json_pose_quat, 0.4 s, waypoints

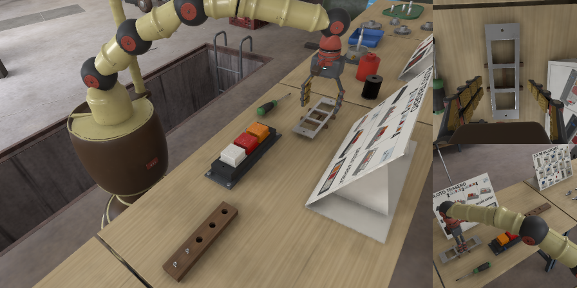R 739 390 64, 1 0 -100, 100 -1 1, 96. Base. Camera 1005 -462 628, -51 56 -65, 78 62 -8
{"arm": {"position": [0.739, 0.390, 0.064], "rotation": [0.001, 0.712, 0.702, 0.003], "gripper": 0.096}, "base": [0.000, 0.000, 0.000]}

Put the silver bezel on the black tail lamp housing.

{"arm": {"position": [0.739, 0.392, 0.030], "rotation": [0.001, 0.712, 0.702, 0.002]}}
